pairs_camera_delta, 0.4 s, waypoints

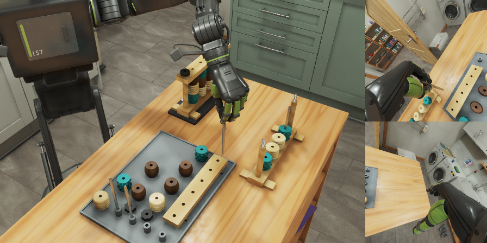R -428 52 858, 2 75 66, 34 62 -71, 96, tips 15 -12 123, 21 106 124, 4 106 125, -13 107 122, -28 104 102. L 107 -12 1020, 3 76 64, -50 -55 67, 0, tips 15 -38 124, 24 -54 125, 6 -51 125, -10 -41 62, -21 -40 56. Base. Camera 938, -2 -75 -66

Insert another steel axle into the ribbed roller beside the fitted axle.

R: position x=+0 y=+0 z=+0 | L: position x=+135 y=-65 z=+72 rotation rx=-0.7 ry=-1.2 rz=-1.2 thumb thumb_x=+0 thumb_y=-3 thumb_z=-1 index index_x=-1 index_y=+3 index_z=-1 middle middle_x=+0 middle_y=+2 middle_z=-1 ring ring_x=+0 ring_y=+1 ring_z=+0 little little_x=+0 little_y=+0 little_z=+0
